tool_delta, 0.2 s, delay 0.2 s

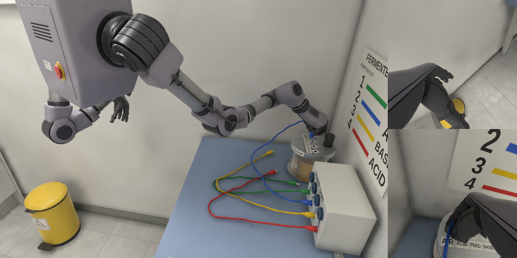R 465 541 888, 16 94 29, 88 0 -48, 0, tips 17 36 123, 20 46 124, 5 55 126, -12 43 56, -28 40 51. L -379 558 1071, -32 88 -35, -21 -42 -88, 96, tips 15 12 123, 26 -105 124, 5 -106 125, -16 -106 122, -40 -102 103. Base. Camera 713, -2 50 86, 100 4 0

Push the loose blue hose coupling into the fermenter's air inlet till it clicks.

R497498502501497501500t501529487i499487493m500482490r500500500l500500500 L498502502500500500500 B500500500
